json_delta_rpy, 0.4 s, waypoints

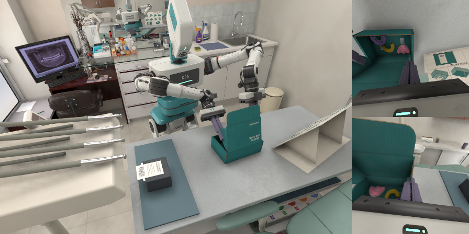R 552 -25 125, 88 -16 -44, -19 -98 -4, 2. L 574 160 155, 40 -3 -92, 1 100 -3, 2. Base. Camera 1064 -528 742, -73 36 -58, 47 88 -4

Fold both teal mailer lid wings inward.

{"right": {"position": {"x": 2.8, "y": -0.2, "z": -22.6}, "rotation": {"roll": -1.7, "pitch": -15.3, "yaw": -0.3}, "grip": 0.00}, "left": {"position": {"x": -5.5, "y": 1.1, "z": -23.7}, "rotation": {"roll": -1.9, "pitch": -15.3, "yaw": 0.4}, "grip": 0.00}}
